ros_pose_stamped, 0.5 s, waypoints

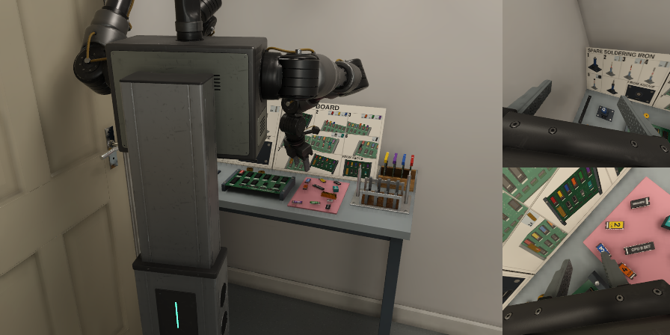R 600 -240 75, 40 -15 -90, -66 -73 -17, 49. L 552 139 499, 74 31 -60, 5 -91 -41, 110. Base. Camera -1029 -364 749, 90 18 -39, 19 -98 -1
right_pose: {position: {x: 0.6004, y: -0.2400, z: 0.0755}, orientation: {x: -0.904, y: 0.365, z: -0.221, w: 0.006}}
right_gripper: {position: 0.0486}
left_pose: {position: {x: 0.5516, y: 0.1386, z: 0.4988}, orientation: {x: -0.892, y: 0.060, z: -0.400, w: 0.203}}
left_gripper: {position: 0.1100}
base: {forward: 0.0000, left: 0.0000, turn_left: 0.000}

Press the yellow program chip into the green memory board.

right_pose: {position: {x: 0.6095, y: -0.3206, z: 0.0542}, orientation: {x: -0.846, y: 0.455, z: -0.243, w: -0.133}}
left_pose: {position: {x: 0.5524, y: 0.1399, z: 0.4985}, orientation: {x: -0.892, y: 0.060, z: -0.399, w: 0.202}}
base: {forward: 0.0002, left: 0.0000, turn_left: 0.000}
